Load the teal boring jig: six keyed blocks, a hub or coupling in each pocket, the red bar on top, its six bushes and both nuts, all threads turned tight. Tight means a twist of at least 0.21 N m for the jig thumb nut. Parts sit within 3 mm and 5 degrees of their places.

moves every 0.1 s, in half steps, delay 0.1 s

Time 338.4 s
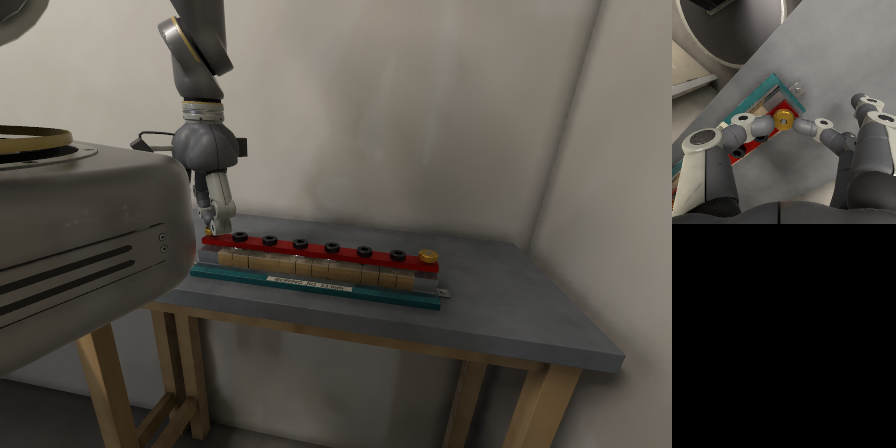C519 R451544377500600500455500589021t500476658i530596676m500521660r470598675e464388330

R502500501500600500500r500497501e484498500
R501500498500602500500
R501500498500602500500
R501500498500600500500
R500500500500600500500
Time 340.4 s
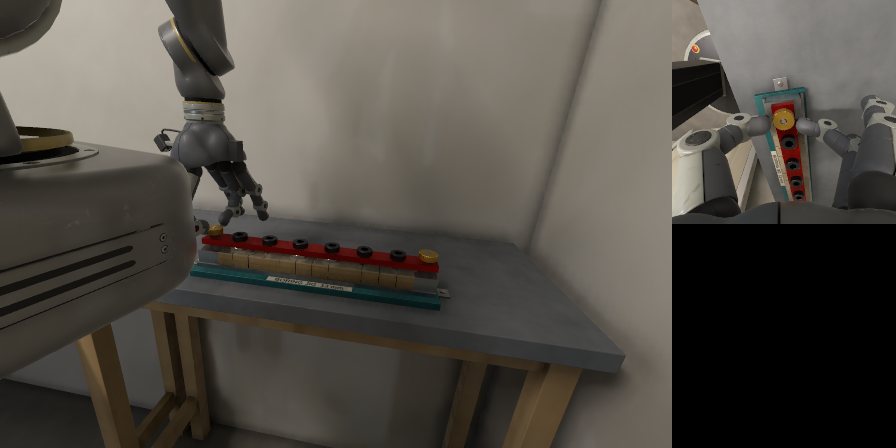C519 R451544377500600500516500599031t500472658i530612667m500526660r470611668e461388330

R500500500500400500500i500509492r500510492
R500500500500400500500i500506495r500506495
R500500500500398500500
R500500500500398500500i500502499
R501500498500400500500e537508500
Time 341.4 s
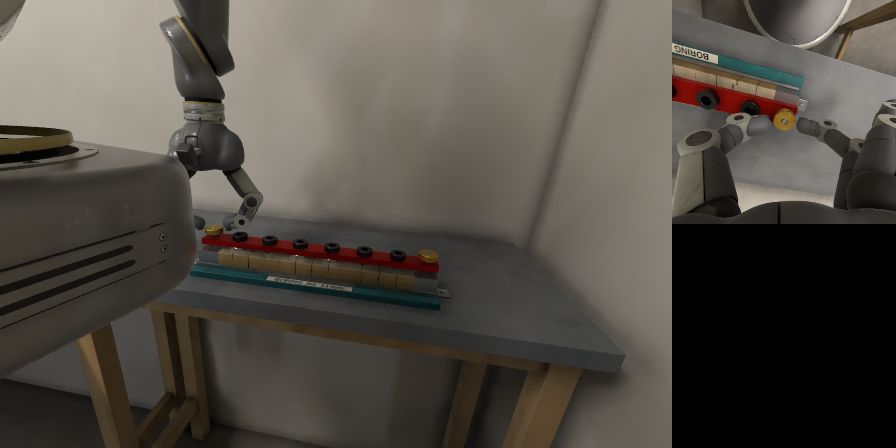C519 R451544377500600500403500475031t500471658i530623658m500526660r470624657e478392330

R500500500500398500500
R500500500500398500500
R500500500500400500500
R500500500501400498500
R500500500501398498500
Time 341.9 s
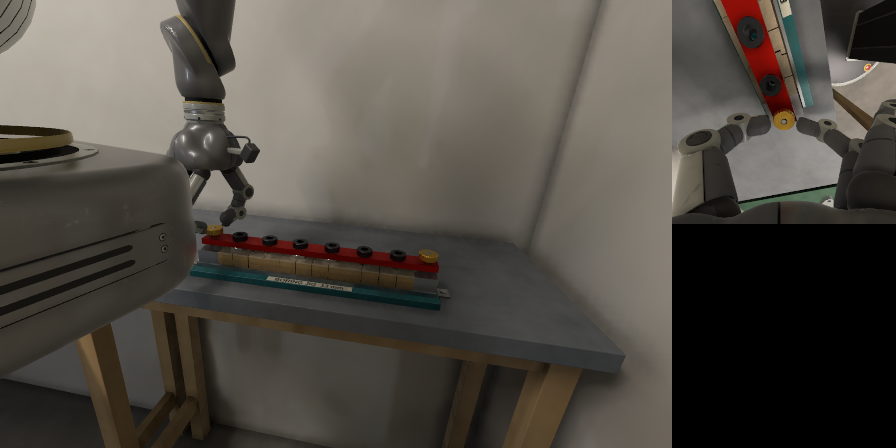C519 R451544377500600500468500405031t500471658i530623659m500526660r470624657e488395330

R498500499500406500500
R500500500500444500500
R500500500500482500500
Ri500503497
R500500500
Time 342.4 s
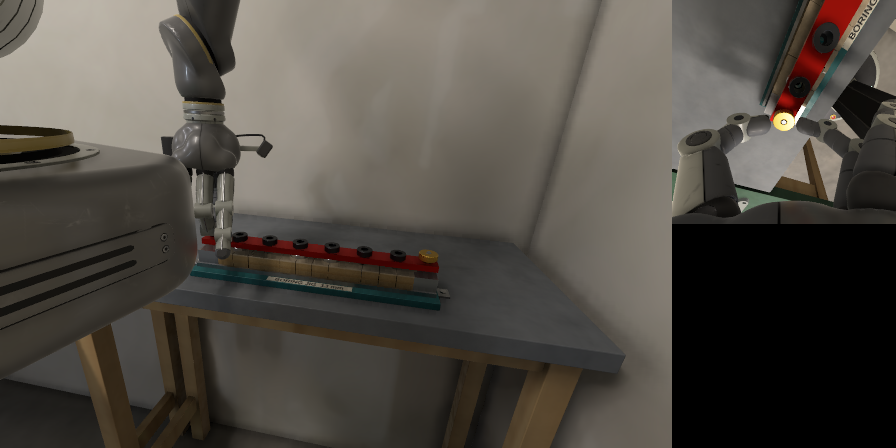C519 R451544377500600500523500403031t500471658i530623659m500526660r470624657e492398330

Rt500505500i500502498m500495500
R500500500500504500500t500511500
R500500500500510500500m500495500
R500500500500512500500t500503500m500495500
R501502498500510500500t500498498m500496498
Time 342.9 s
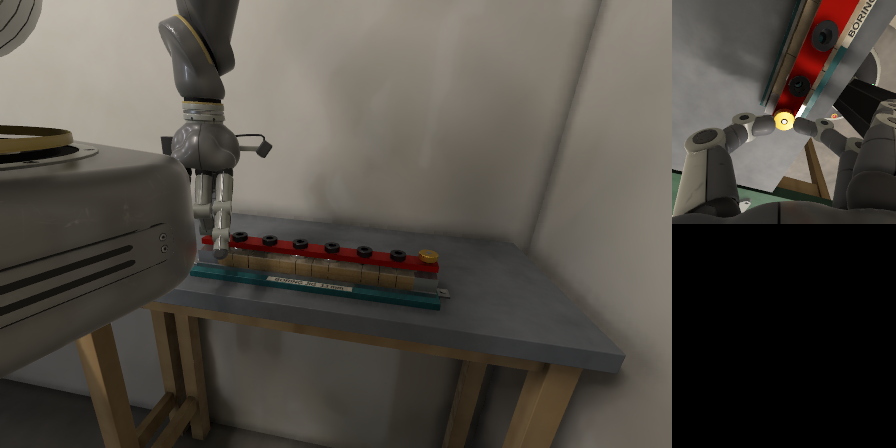C519 R451544377500600501518501402021t500478659i530622660m500522661r470624657e491397330

R501502498500510500500t500502497i500499500m500490495r500495504
R500502500500516500500t500506496i500496504m500487493r500493506
R499500502500550500500t500508496i500493505m500486493r500492506
R500500500500584500500t500509496i500493505m500485493r500492506
R500500500500598500500i500492506r500492506
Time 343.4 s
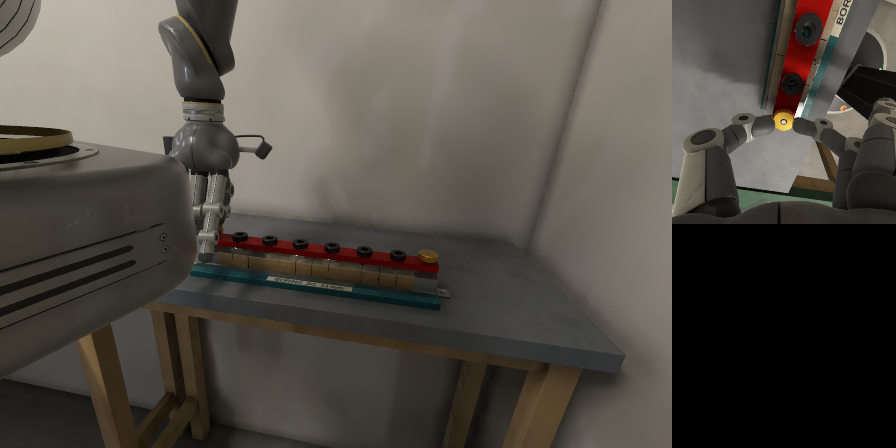C519 R451544377500600500487500401021t500477658i530615665m500521660r470617663e487395330

R500500500500602500500i500492505m500484493r500492505
R502500501500602500500i500493504r500492505
R502500501499600502500t500509495m500484492r500492505
R502500501499600502500i500494503r500492505
R502500501500602500500i500493504r500492504
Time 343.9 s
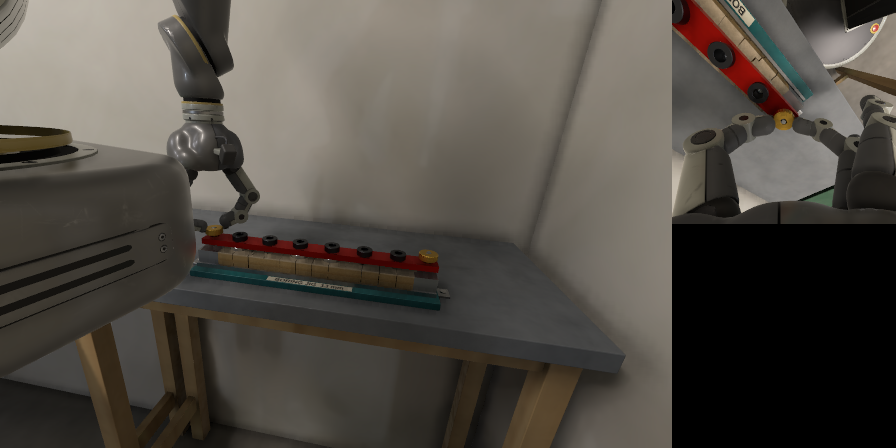C519 R451544377500600500411500455020t500477658i530605672m500521661r470605671e478392330

R500500500500602500500i500493503r500492504
R502500501500600500500
R502500501500600500500i500497501r500496502
R502500501500600500500i500497501
R502500501500600500500
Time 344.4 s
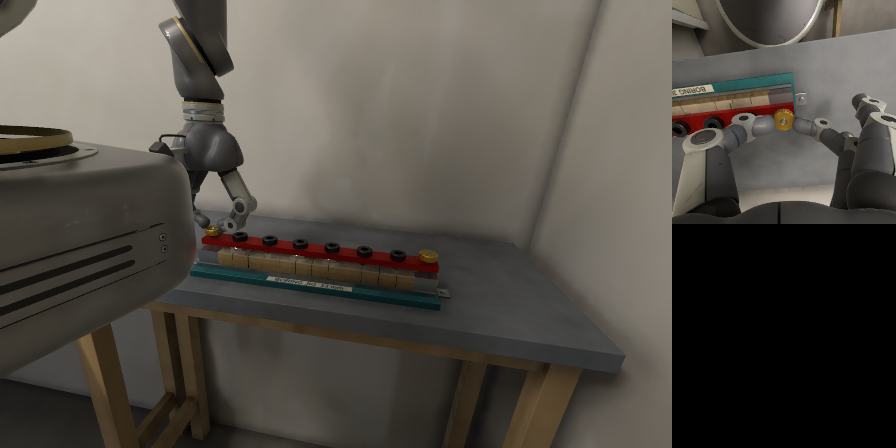C519 R451544377500600500413500550020t500477658i530596675m500521661r470595676e469389330

R502500501500602500500
R502500501500602500500
R500500500500600500500
R500500500500600500500
R500500500500600500500
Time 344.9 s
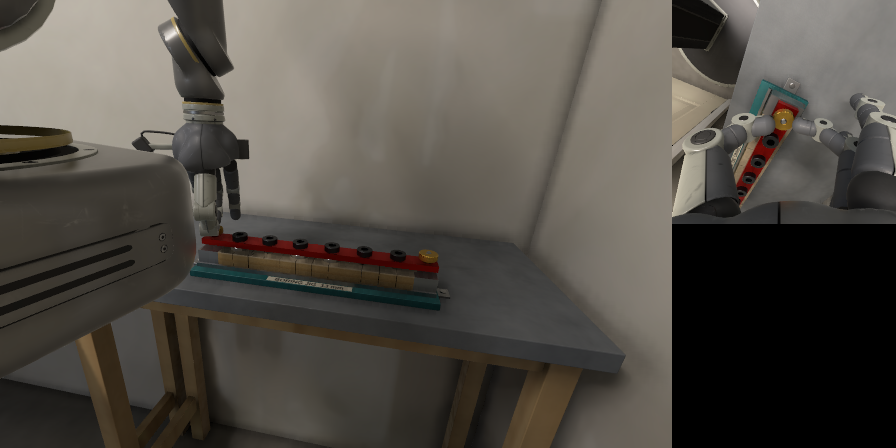C519 R451544377500600500493500600020t500477658i530594676m500521661r470595676e461388331

R500500500500600500500e484498500
R500500500500600500500
R500500500500600500500
R500500500500594500500
R500500500500558500500
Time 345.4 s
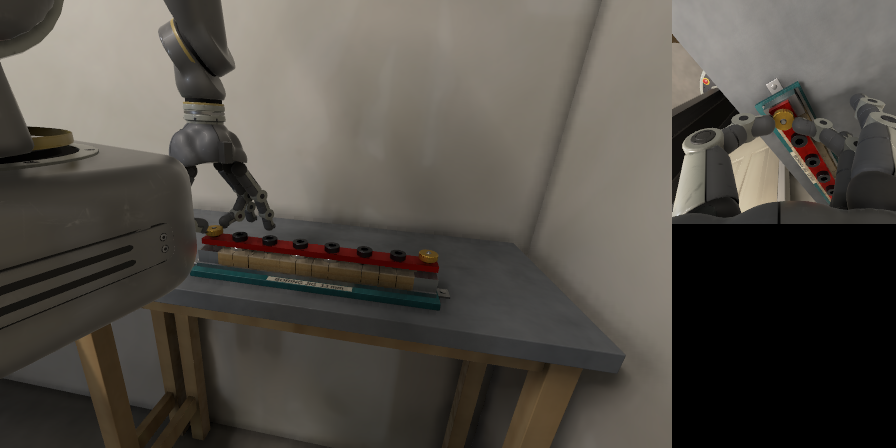C519 R451544377500600500579500562020t500477658i530594676m500521661r470595676e456388331

hold
hold
hold
R500500500500496500500t500504498m500492496
R500500500500492500500t500499500m500499500
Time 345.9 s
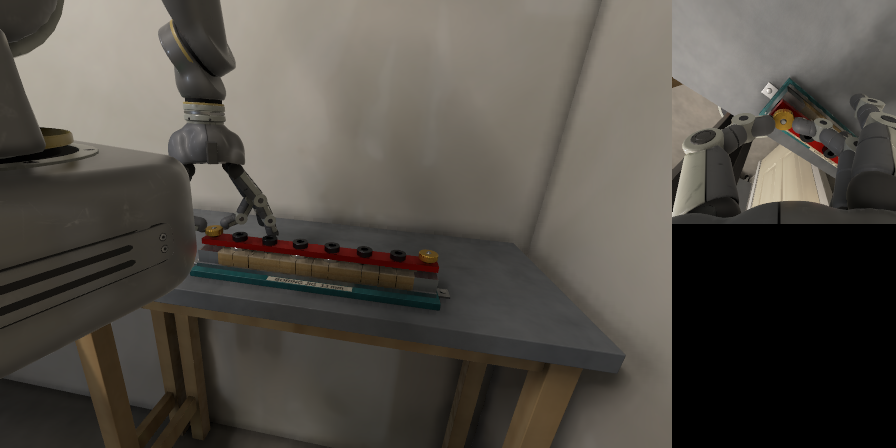C519 R451544377500600500588500548020t500477658i530594676m500521661r470595676e455388331

R500500500500488500500t500498500m500501500
R500500500500482500500t500497500m500503500
R500500500500450500500t500496500m500505500
R500500500500416500500t500496500i500510495m500505500r500510495
R500500500500400500500i500520489r500517491
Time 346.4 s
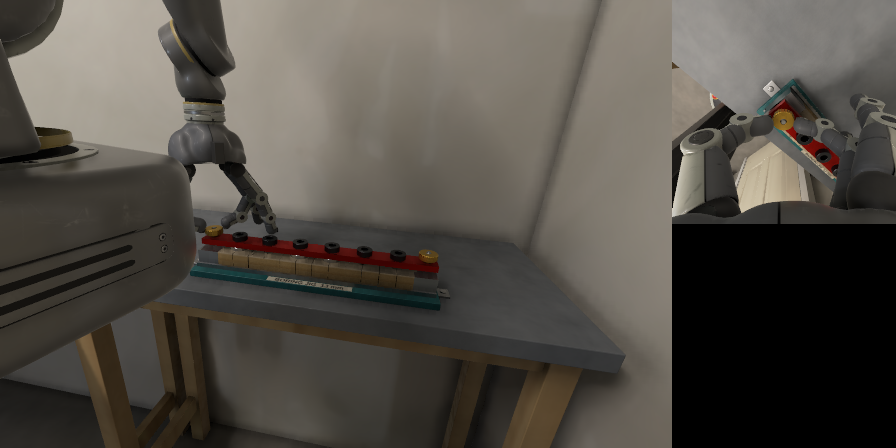C519 R451544377500600500568500573027t500474658i530595676m500524661r470595676e458388331

R500500500500398500500i500520489r500517490
R501500498500398500500i500515490r500516489
R501500498500398500500i500511491r500514490
R500500500500400500500i500508493r500510492
R500500500500400500500r500506495
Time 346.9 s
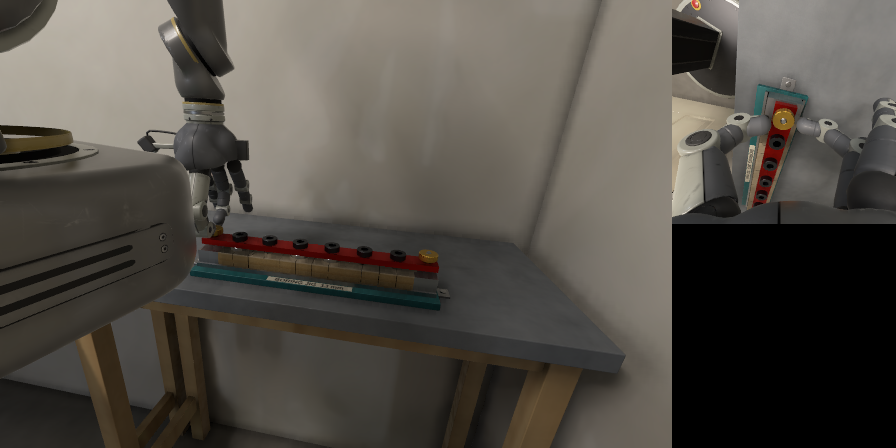C519 R451544377500600500476500597032t500471658i530620660m500526661r470621660e464389331

R500500500500398500500i500503498
R500500500500398500500
R500500500500400500500
R500500500500400500500e537510500
R501500498500398500500
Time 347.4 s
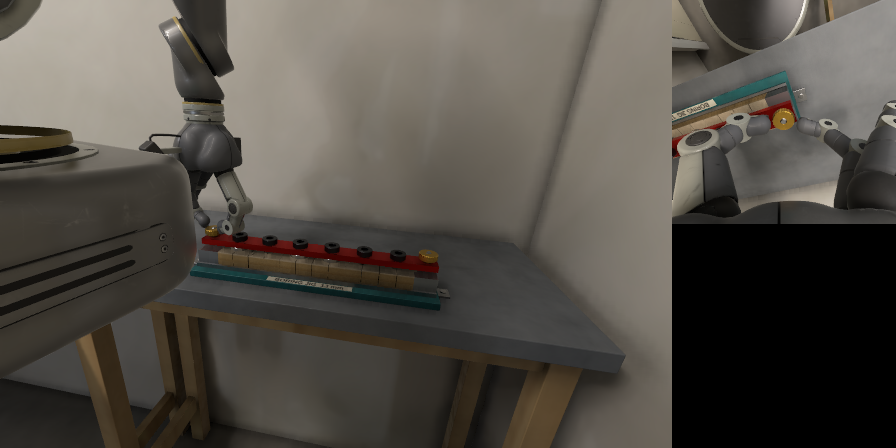C519 R451544377500600500406500534032t500471658i530625657m500526661r470625657e473390330

R503500499500398500500
R500500500500400500500
R499500502500400500500
R500500500500398500500
R500500500500398500500
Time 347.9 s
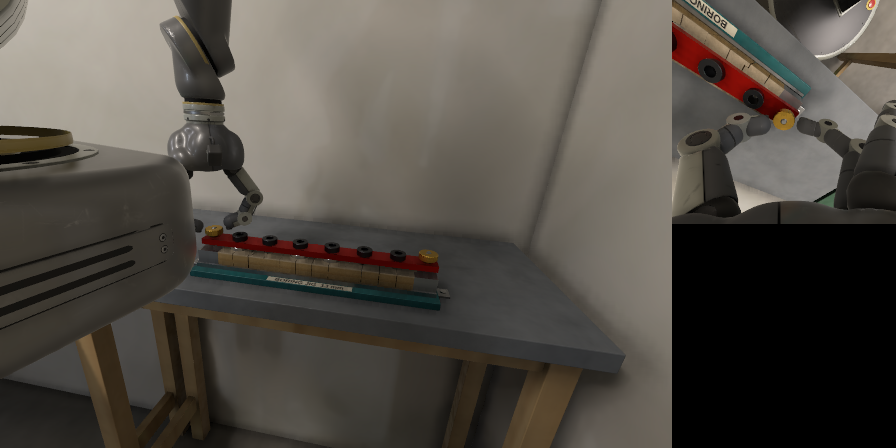C519 R451544377500600500420500439032t500471658i530625657m500526661r470625657e482393330

R500500500501400498500
R500500500501400498500
R500500500500398500500
R500502500500406500500
R500500500500442500500
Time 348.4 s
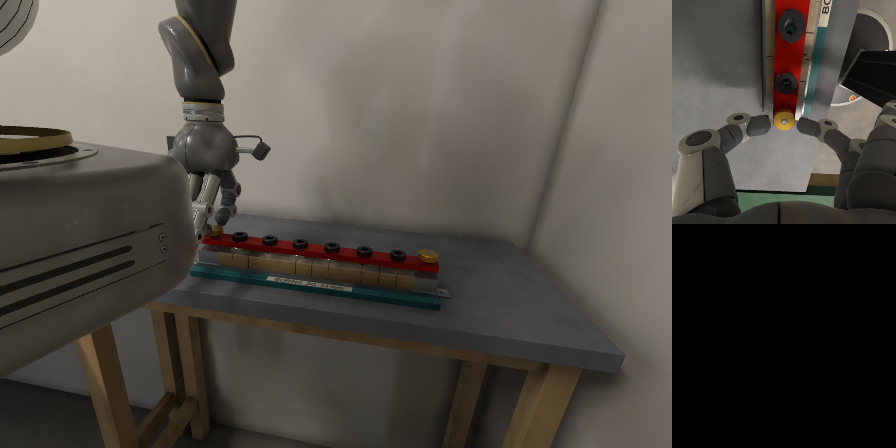C519 R451544377500600500506500400032t500471658i530625657m500526661r470625657e492398330

hold
hold
hold
R500500500500504500500t500505500m500495500
R500500500500508500500t500508500m500492500
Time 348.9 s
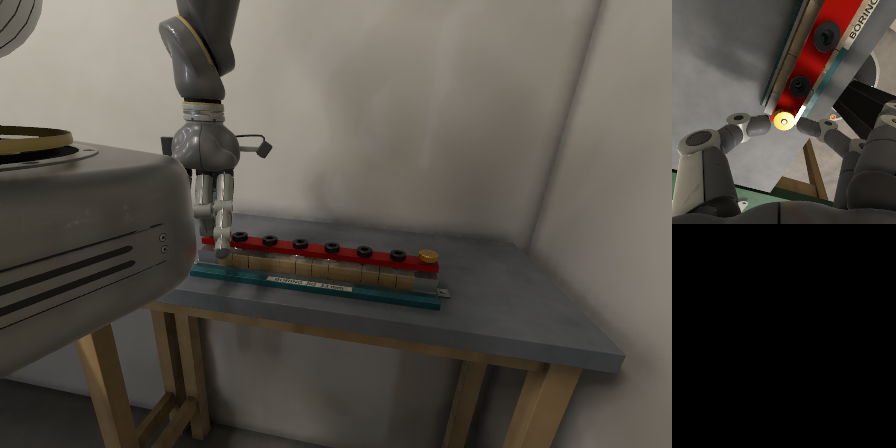C519 R451544377500600500522500402031t500471658i530625657m500526661r470625657e492398330

R500500500500512500500t500503499i500499501m500495498r500498501
R500500500500512500500t500501500i500500499m500499500r500499500
R500500500500510500500t500500499m500496498
R500500500500516500500t500501499i500499501m500494498r500498502
R500500500500550500500i500499501m500494498
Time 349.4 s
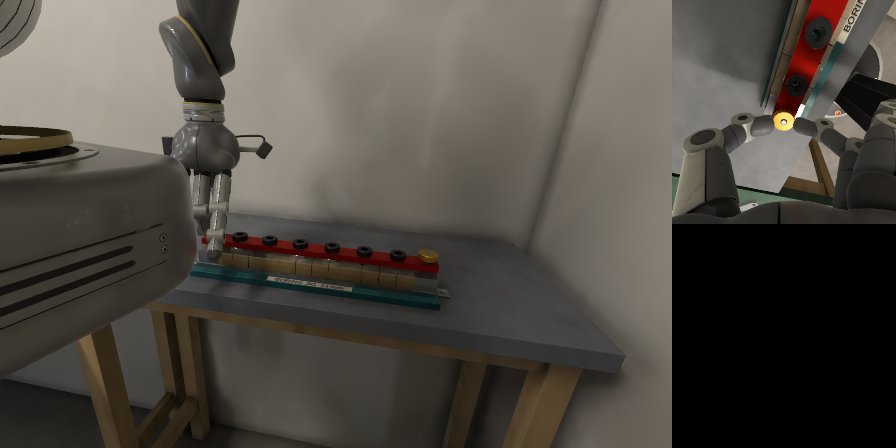C519 R451544377500600500512500401022t500476658i530621661m500521660r470623657e491397330

R499500502500584500500t500502499i500499501m500493498r500497503
R499500502500598500500t500503499i500497502r500494505
R499500502500600500500t500504499i500497503m500492497r500492506
R501500503500602500500t500504498i500497502m500491496r500492506
R501502503500602500500t500505498i500494504m500490496r500492505
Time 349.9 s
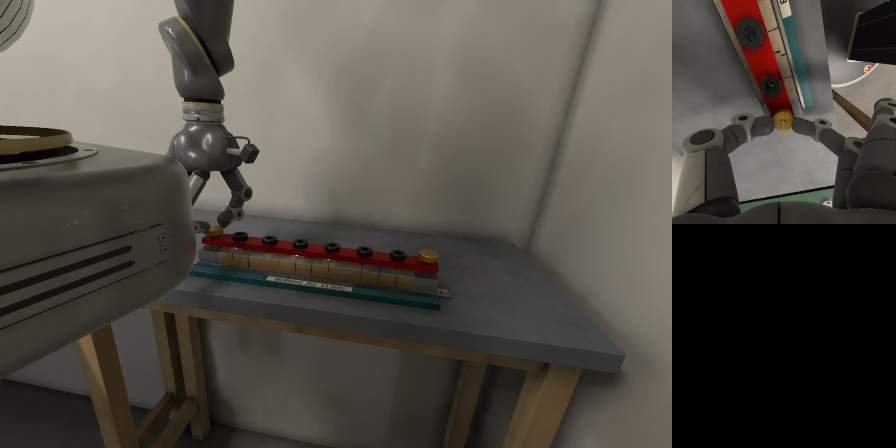C519 R451544376500600500435500424020t500476658i530618663m500520660r470615664e482393330

R501502503500602500500i500494504m500489495r500493505
R501502503500602500500i500493505m500488495r500493504
R501502503500600500500t500506497i500492505m500488494r500494504
R501500503500600500500i500493504m500487494r500495503
R502500501500602500500t500507497i500495503m500486494r500495503
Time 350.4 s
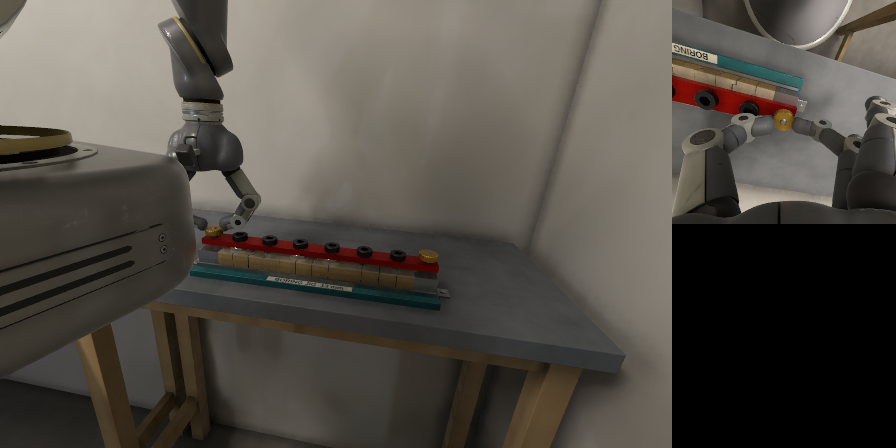C519 R451544377500600500401500512020t500477658i530607670m500520660r470605671e472390330

R502502501500602500500i500494503m500485493r500495503
R504502502500602500500t500508496i500494503m500485492r500495502
R502502501500600500500i500494503m500484492r500495502
R503502499500600500500i500495502r500496502
R503502499500602500500e482498499
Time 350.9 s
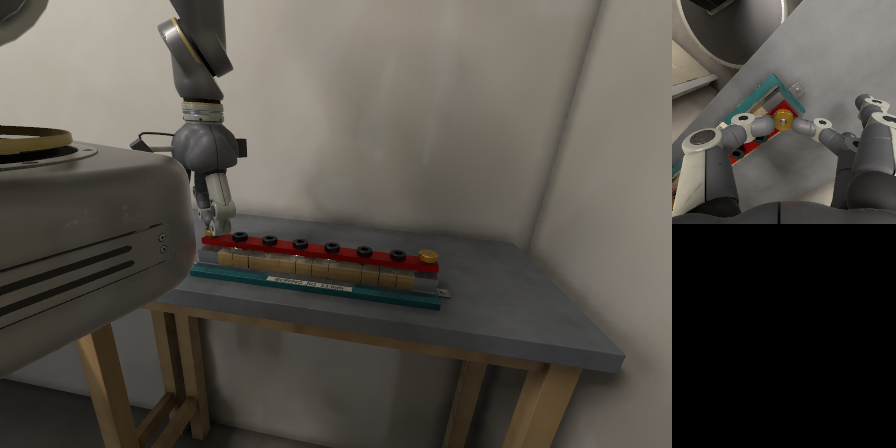C519 R451544377500600500455500589020t500477658i530599674m500520660r470597675e464389331

R503502499500602500500i500497501r500498501
R503502499500600500500
R501502498500600500500
R501502498500602500500
R501502498500602500500
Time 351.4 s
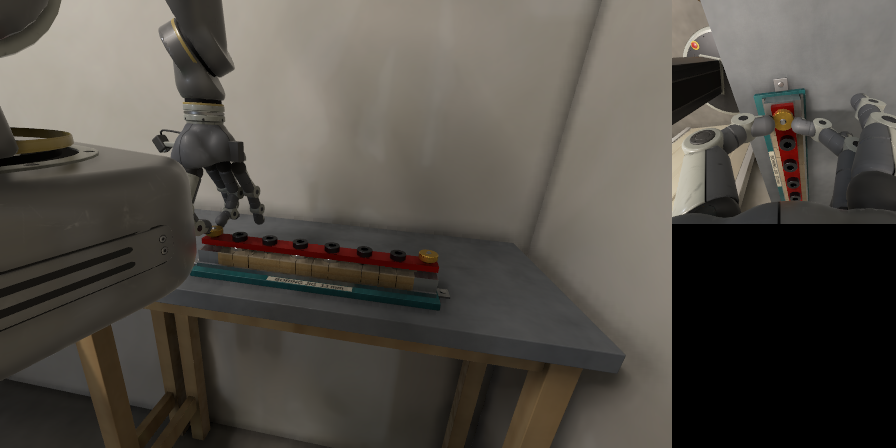C519 R451544377500600500550500587020t500476658i530595676m500520660r470595676e458388331

R501502498500594500500
R501502498500556500500
R499502497500518500500
hold
hold
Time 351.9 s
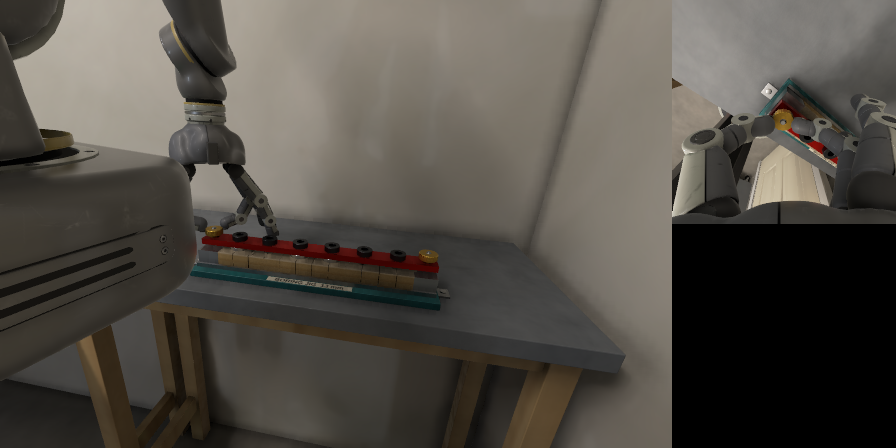C519 R451544377499600500588500547020t500477658i530595676m500520660r470595676e455388330

R499502497500494500500t500504498m500492496
R499500497500490500500t500499500m500499500
R499500497500488500500t500498500m500501500
R498502499500480500500t500497500m500503500
R500502500500448500500t500495500m500504500
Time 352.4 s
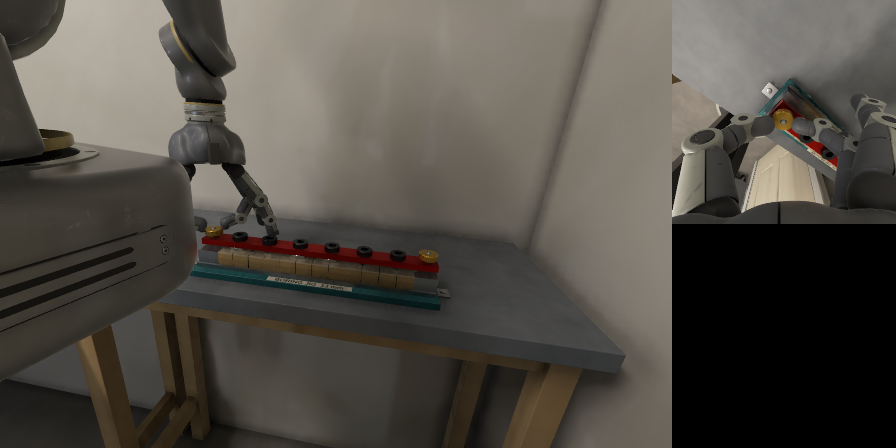C519 R451544377499600500584500554022t500476658i530595676m500520660r470595676e456388330

R500500500500412500500i500508496m500506500r500508496
R500500500500398500500t500498500i500516492r500519490
R500500500500396500500i500522487m500502500r500520488
R500500500500394500500i500519488r500516489
R500500500500396500500i500512490r500511491
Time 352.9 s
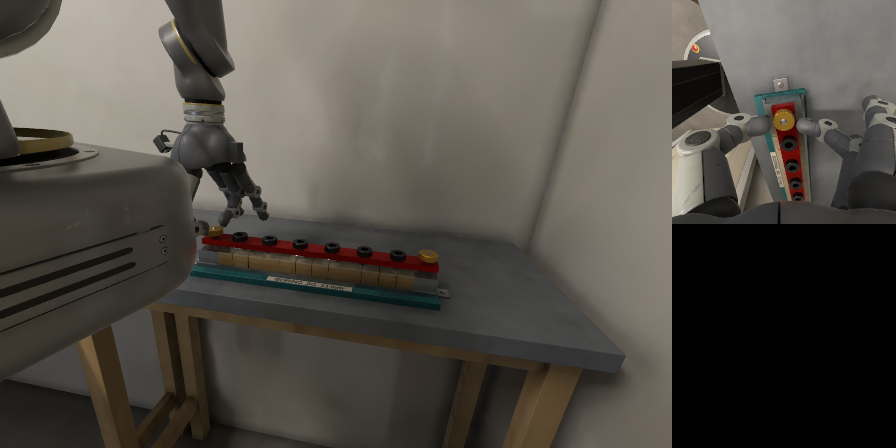C519 R451544377500600500514500599031t500472658i530614665m500526660r470614666e462389331

R501500498500396500500i500507494r500508493
R503500499500396500500r500505496
R502500501500396500500i500503498r500503497
R500500500500396500500e535506503
R500500500500398500500
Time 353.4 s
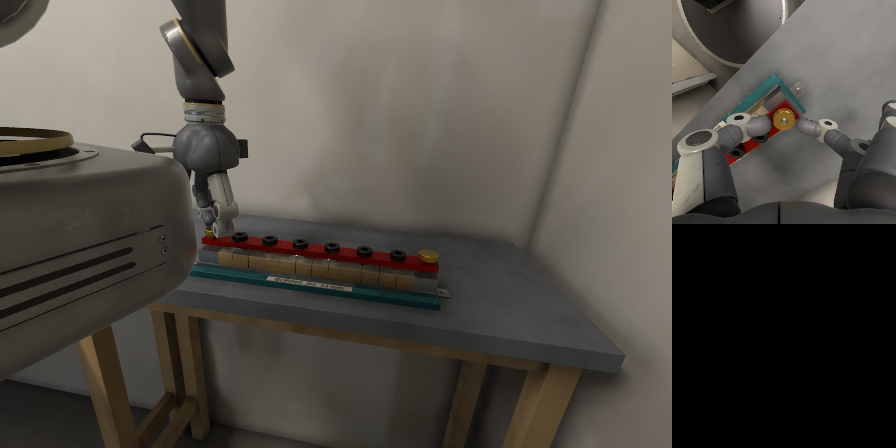C519 R451544377500600500423500563031t500472658i530625657m500526660r470624658e470390331

R500500500500404500500
R500500500500442500500
R500500500500482500500
R500500500500498500500
hold
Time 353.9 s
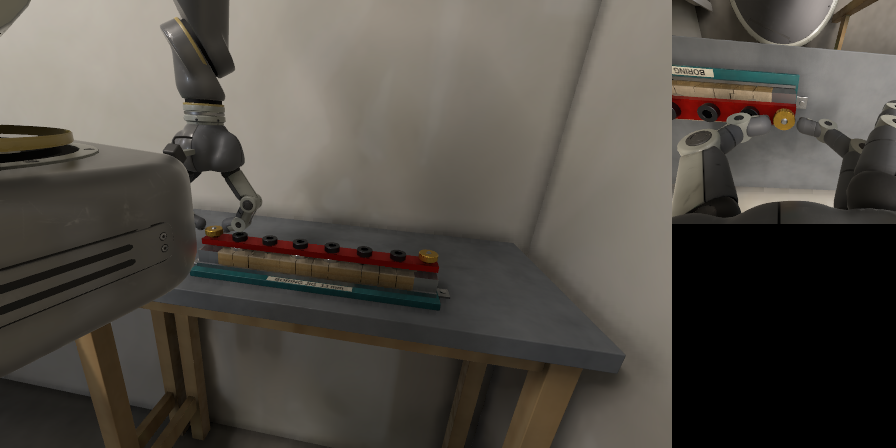C519 R451544377500600500401500512031t500472658i530625657m500526660r470624657e474391331

Rt500504500m500495500
R500500500500506500500t500507500m500493499
R500500500500510500500t500502499i500499501m500496498r500499501
R500500500500510500500t500501500i500499500m500497500r500501500
R500500500500510500500t500502500m500500501
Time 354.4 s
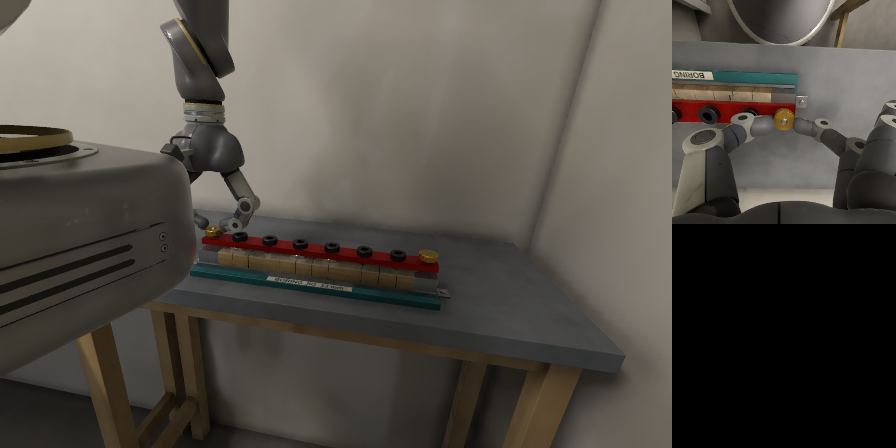C519 R451544377500600500402500517022t500476657i530624658m500521660r470625657e474391331

R500500500500510500500t500503501i500501499m500501501
R500500500500516500500t500504500m500501500r500499501
R500500500500546500500t500500499m500499499
R500500500500580500500t500503498i500501499m500493497r500497502
R498500499500594500500t500506496i500497502m500487494r500494505
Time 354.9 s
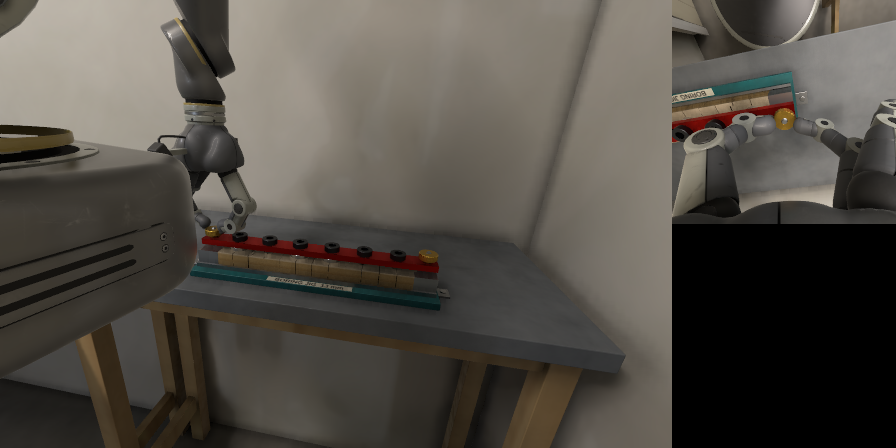C519 R451544377500600500415500553021t500477658i530622660m500522660r470624658e470390331

R500500500500594500500t500509495i500493506m500485493r500493506
R500500500500594500500i500493506r500492506
R500500500500596500500i500494504m500485493r500492506
R500500500500594500500i500495503r500492506
R500500500500588500500i500498501r500492505
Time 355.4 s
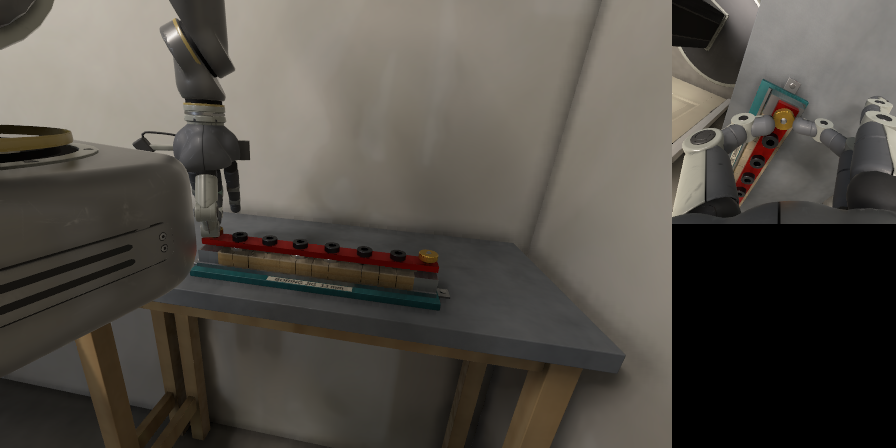C519 R451544377500600500490500600021t500476658i530607671m500521660r470612667e463389331

R500500500500554500500r500492505
R500500500500518500500i500504498r500492505
Rr500492505
hold
R500500500t500512494m500482491r500498501
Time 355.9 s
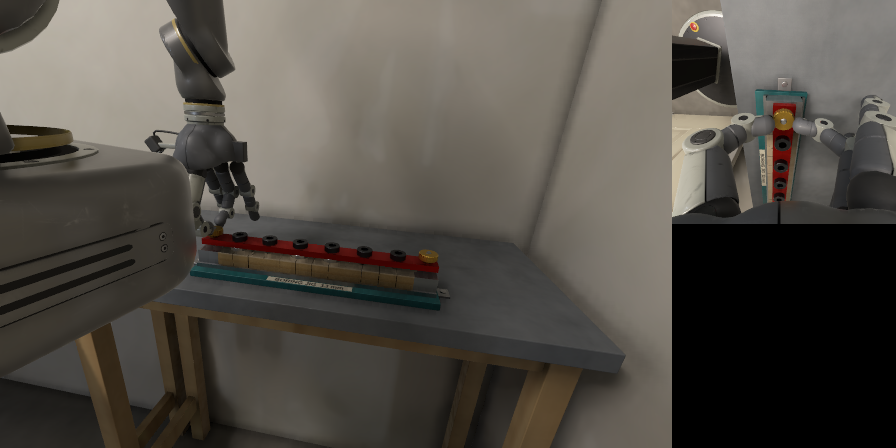C519 R451544377500600500514500599021t500476658i530607671m500521660r470600674e461388331

Rt500517490m500474484
R500500500500504500500t500518489i500499501m500472483
R500500500500520500500t500519489m500471483r500499500
R500500500500536500500i500499500
R500500500500542500500r500498501
R500500500500540500500m500471482r500497501
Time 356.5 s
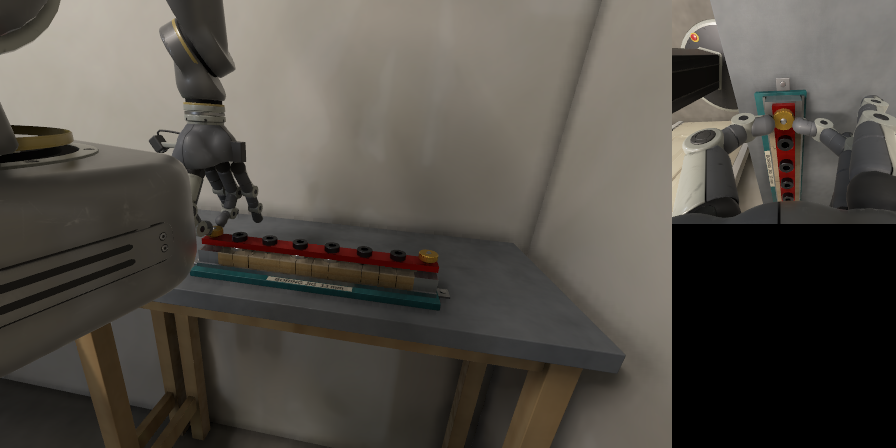C519 R451544377500600500532500595021t500476659i530605672m500521660r470599675e459388331

R500500500500524500500
hold
Rr500498501
hold
Rt500515492i500505497m500477488r500499500
R500502500t500505498i500502499m500492497r500501500
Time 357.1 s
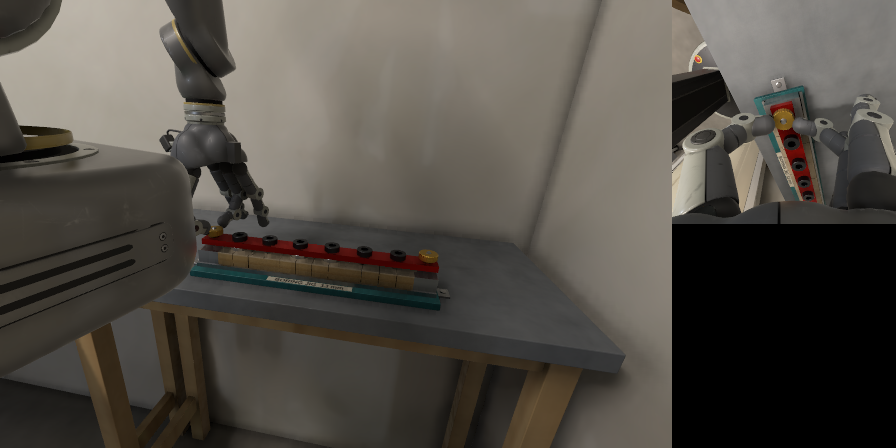C519 R451544377499600500544500590021t500476659i530602674m500521661r470594676e459388331

Rt500499500i500501500m500501500
Rt500498500i500499500m500502500
R500500500t500496500m500504500
R500490500t500495500i500498502m500505500
R503480499t500495500i500510494m500505500r500514492
